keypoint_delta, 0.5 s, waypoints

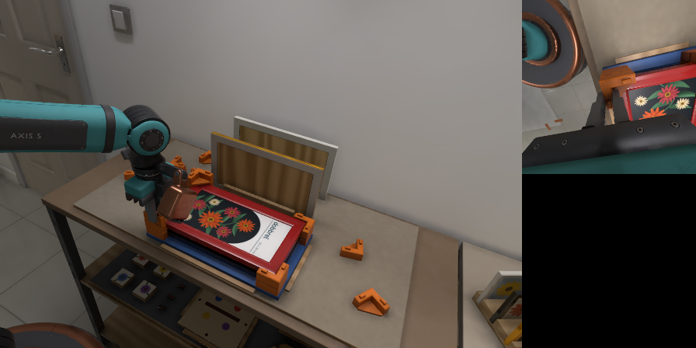R -208 547 586, 0 100 0, 45 0 89, 14. Camera 645, 4 57 82, 100 -8 0

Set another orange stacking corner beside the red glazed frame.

R500497500493500486507500513
